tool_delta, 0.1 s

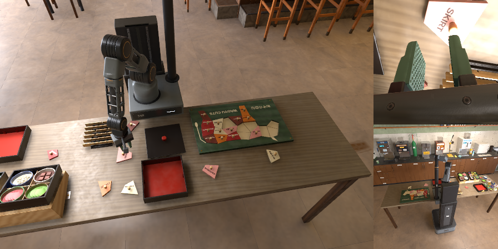R -324 1066 739, 1 100 0, -85 1 -53, 32. Base. Camera 1148, 0 77 64, 100 0 0

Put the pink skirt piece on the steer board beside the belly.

R472517525499499501500 B500500500
